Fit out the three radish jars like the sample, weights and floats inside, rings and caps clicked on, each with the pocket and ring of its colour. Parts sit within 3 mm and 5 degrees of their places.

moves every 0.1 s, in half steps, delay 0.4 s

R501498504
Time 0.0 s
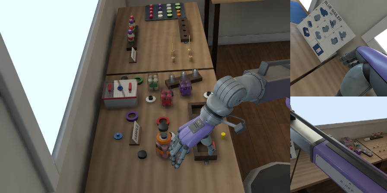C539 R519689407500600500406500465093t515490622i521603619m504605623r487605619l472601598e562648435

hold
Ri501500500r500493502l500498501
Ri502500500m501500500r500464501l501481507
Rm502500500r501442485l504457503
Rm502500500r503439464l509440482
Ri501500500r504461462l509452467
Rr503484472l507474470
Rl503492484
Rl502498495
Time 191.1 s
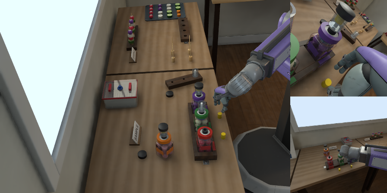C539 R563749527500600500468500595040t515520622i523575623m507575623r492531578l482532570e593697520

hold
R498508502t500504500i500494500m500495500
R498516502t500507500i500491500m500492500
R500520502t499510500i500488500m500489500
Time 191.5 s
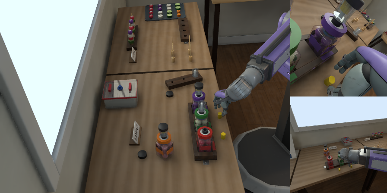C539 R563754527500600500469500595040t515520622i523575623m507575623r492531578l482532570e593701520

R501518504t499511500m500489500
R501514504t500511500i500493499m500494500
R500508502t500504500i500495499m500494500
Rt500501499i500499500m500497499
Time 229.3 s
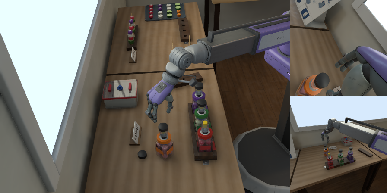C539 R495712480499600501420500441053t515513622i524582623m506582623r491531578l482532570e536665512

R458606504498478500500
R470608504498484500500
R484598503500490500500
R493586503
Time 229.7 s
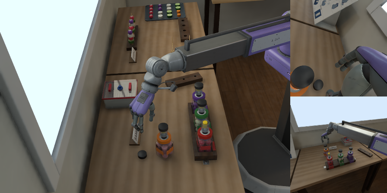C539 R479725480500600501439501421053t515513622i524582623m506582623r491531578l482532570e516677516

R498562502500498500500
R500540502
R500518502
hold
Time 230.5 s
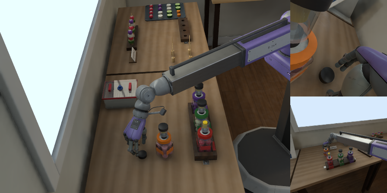C539 R472757480500600501450501413053t515513622i524582623m506582623r491531578l482532570e505704517

R502496502
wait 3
R510504490498500500500
R516512479
R515518483
R507520495
R502518502
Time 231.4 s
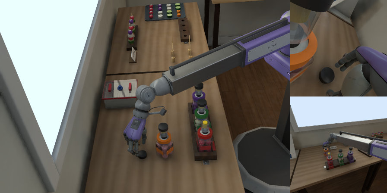C539 R472757480500600500450500413053t515513622i524582623m506582623r491531578l482532570e505704517

R500514502
hold
hold
hold
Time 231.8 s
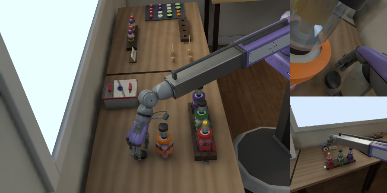C539 R474761477500600500450500413053t515513622i524582623m506582623r491531578l482532570e507707515

Rt500502500i500497500m500496500
Rt500505500i500494500m500493500
Rt500509500i500491500m500490500
Rt500510500i500489500m500489500
Ri500489500m500489500
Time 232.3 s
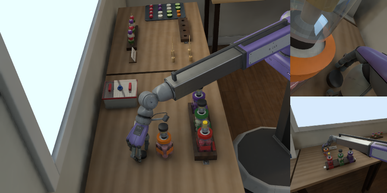C539 R474762477500600500450500413053t515513622i524582623m506582623r491531578l482532570e507709514

Rt500501501i500494500m500498500
Rt500498499i500498499m500498499
Rt501508498i499496499m500496498r500499497l501500498
Rt502515495i499493498m500492497r500499496l502499496
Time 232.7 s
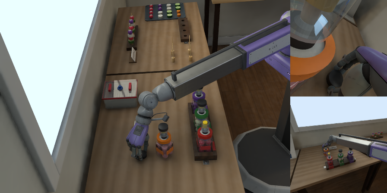C539 R474762477500600500450500413034t515522622i524571623m506571623r491531578l482532570e507709514

Rt501512497i499495499m500495498r500499496
Rt501513497i499492499m500492498r500499496l502499496
Rr500499496l501499496
Rr500499496l501499496
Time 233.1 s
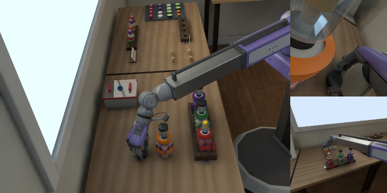C539 R474762477500600500450500413033t515520622i524568623m506569623r491531577l482532569e507709514

Rt501513497r500499496l501499496
Rt501514497i499492499r500499496
Rt501515497m500492498r500499496l500500498
R503486504i499491498r500499496
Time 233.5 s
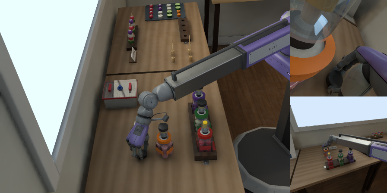C539 R474762477500600500450500413031t515521621i524568623m506568623r492530573l484530563e507709515

R503474506r500499496l500501499
R514458520t501515496m499492497r500500496l500501499
R527448536
R545440553502500498500
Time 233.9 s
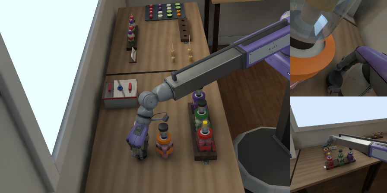C539 R474762477500600500450500413031t515521622i524568623m507568623r492528569l484530559e507709514

R559434562504500497500
R569434564506500497500t502518495m500492497r500501497l501501500
R575434561506500497500t502520494i498491498m500491497
R581436552506500497500i498490498
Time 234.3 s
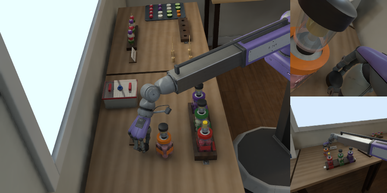C539 R478754481500600500450500413031t515521622i525567623m506567623r492528566l483530557e510703518

R585436541506500497500t502519495
R590434526505500495500
R594436511505498495500
R596438492505498495500
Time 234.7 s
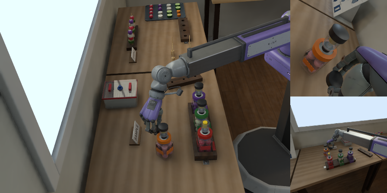C539 R492741494501600503450503413031t515521621i524567623m506567623r492529565l483531556e523691528

R595442474506500497500
R592446458506500497500
R588450447505500495500
R578460438505500495500
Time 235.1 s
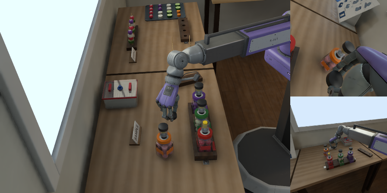C539 R510728498503600506451507413031t515522621i524567623m506567623r492529565l484531556e539679532

R569470436
R555482445504500497500
R541494458
R520508476
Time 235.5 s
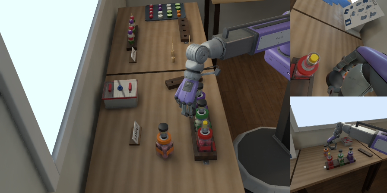C539 R528718489506599510450512414031t515522621i524567623m506567623r492529565l484531556e555670525

R509516492
R502512502
hold
R500498502
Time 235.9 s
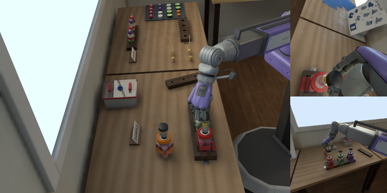C539 R538715478507599513451514414031t515522621i524567623m506567623r492529565l484531556e564666514

hold
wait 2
R501498504
hold
hold
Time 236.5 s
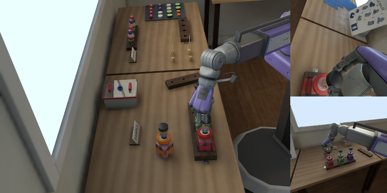C539 R539717477507599512451514414031t515522621i524567623m506567623r492529565l484531556e565668513

R499500504
R497506505498498500500
R497508505496498501500
R497508505494500501500
R499506506
R501506508
R503504507498500502500
R503504507495500505500
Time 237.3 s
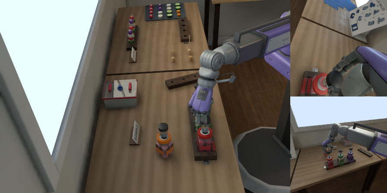C539 R538719477507599511451513414031t515522621i524567623m506567623r492529565l484531556e564669513

R503502507487500509500
R503502507483500509500
R503502506483500509500
R503502504487500507500
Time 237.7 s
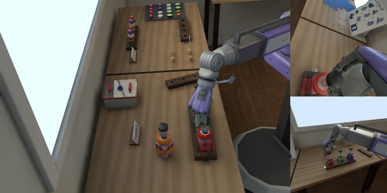C539 R538720478506599509451511414031t515522621i524567623m506567623r492529565l484531556e565671515

R501502504
hold
hold
Rt501514497i498492499m500493498
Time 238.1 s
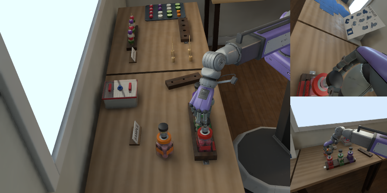C539 R538721479500600500451500413031t515522621i524567623m506567623r492529565l484531556e568674520

Rt500505499i499497499m500498499r500500499l500500501
Rt500499500i500501500m500501500r500499500l499500500
R500500502r499500500l501500500
Ri500501500m500501500r500501500l501500500
Rt500499500i500501500m500501500r500501500
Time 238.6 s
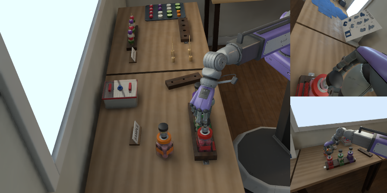C539 R538721479499600497451497413031t515521622i524568623m506567623r492529565l484531556e569675521

Rt500497500i500503500m500503500
Rt500493500i500508500m500508500r500500503l500500502
Rt500494500i500508500m500508500r499501505l499500509
Rt500498500r499501506l499500506
R501496504t500502501r499501506l499501509
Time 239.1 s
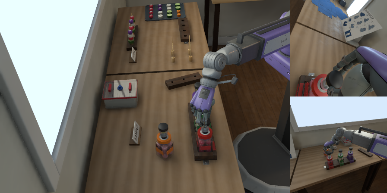C539 R538722478499600497451497413035t515519622i524569623m506569623r492529565l484531556e569675521

R501488506502500500500r500502504l500501505
R503478507506500497500t500503500r500501503l500501504
R505472507r500501503l500501502
R506472509l500501502
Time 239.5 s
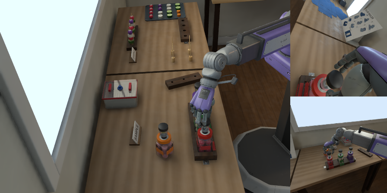C539 R538722478499600497451497413049t515514622i524578623m506577623r492530571l483531562e569675521

R512482520r500500502
R518492531l500500503
R520498533
R515502526l500500501
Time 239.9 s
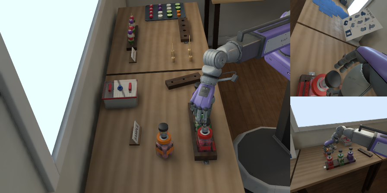C539 R539718479500600500451500413046t515517622i524578623m506578623r491531576l482532567e569672521

R509508515l500500501
R503512506
R500514502
R500514502
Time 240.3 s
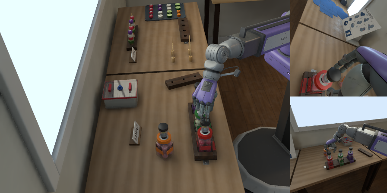C539 R542716484500600500451500413045t515517622i524578623m506578623r491531578l482532570e572671525

R500518502
R500522502i499500500m501501501
R500524502
R500526502m501502501
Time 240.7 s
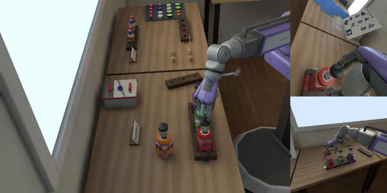C539 R543718485500600499451499413045t515517622i524578623m506577623r491531578l482532570e573672527

Ri499500499
R500522502m501502502
R498512502i499499499
R498502502i499499500
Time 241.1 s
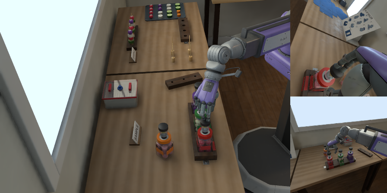C539 R543719485499600498451497413045t515517622i524578623m506577622r491531578l482532570e574673527

R500494500
R500488500m501502502
hold
R500494502m500499500
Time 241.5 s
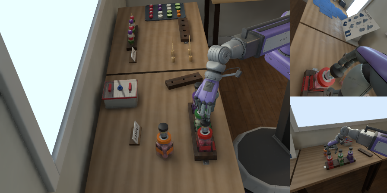C539 R543719485498600497450497413046t515517622i524579622m506578622r491531578l482532570e574674528

Rm499499499
Rm499499499
hold
R501492504t500496500i500503500m500503499
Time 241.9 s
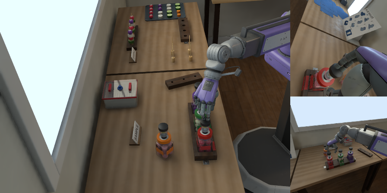C539 R543717485500600499451499413046t515517622i523578623m507580624r491531578l482532570e573672527

R501484504t500493500i500507500m500507499
R500470502t500490500i500510500m500509500
R500452502t500491500i500509500m500509500
R500434502
R501422504
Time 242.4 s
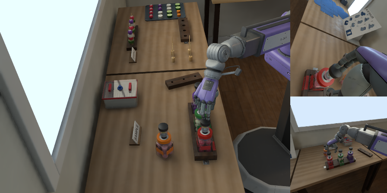C539 R543717485500600500451500413049t515516622i523579623m506580623r491531578l482532570e573671527

R501422504
R501432504
R500450502
R500466502
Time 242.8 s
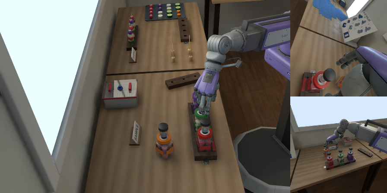C539 R543706485500600500451500413069t515506622i523590623m506590623r491531578l482532570e573664526

R500480502
hold
hold
hold
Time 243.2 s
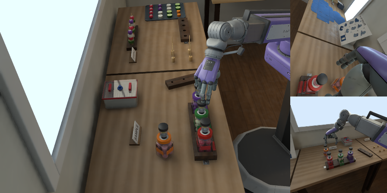C539 R543694485500600500451500413069t515506622i523590623m506590623r491531578l482532570e572652526

hold
hold
hold
hold
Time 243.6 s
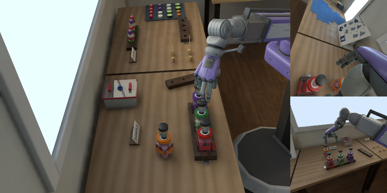C539 R543692485500600500451500413069t515506622i523590623m506590623r491531578l482532570e572650526

hold
hold
hold
hold
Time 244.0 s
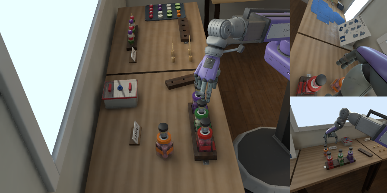C539 R543692485500600500451500413069t515506622i523590623m506590623r491531578l482532570e572651526

hold
hold
hold
hold
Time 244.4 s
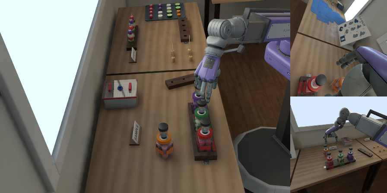C539 R543692485500600500451500413069t515506622i523590623m506590623r491531578l482532570e572651526

done
